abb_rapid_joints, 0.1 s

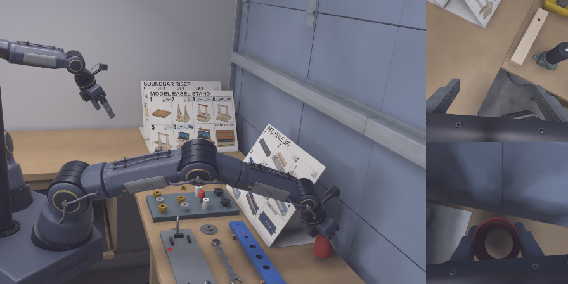R joints 56 53 17 43 -9 37 -33, 561 -726 58, 56 -22 -80, -35 -94 1, 53. L joints 45 19 67 101 -47 52 20, 514 195 259, 48 -14 -87, -27 -96 0, 110. Torso joints 556. Base. Camera -580 -1051 747, 78 52 -34, 58 -81 7
T_ROB_R: MoveAbsJ [56.2,53.5,17.4,43.2,-9.0,37.3,-32.8], vmax, fine, tool0;
T_ROB_R: g_MoveTo 53.2;
T_ROB_L: MoveAbsJ [44.8,19.5,66.7,101.4,-46.6,52.4,19.7], vmax, fine, tool0;
T_ROB_L: g_MoveTo 109.9;
Set_torso [556.4];
Set_base [0.0,0.0,0.0];

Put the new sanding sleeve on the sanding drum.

T_ROB_R: MoveAbsJ [58.5,47.3,18.0,51.8,-8.2,35.3,-33.0], vmax, fine, tool0;
T_ROB_R: g_MoveTo 50.8;
T_ROB_L: MoveAbsJ [44.9,19.4,66.8,101.5,-46.5,52.4,19.7], vmax, fine, tool0;
Set_base [-0.1,-0.1,0.0];
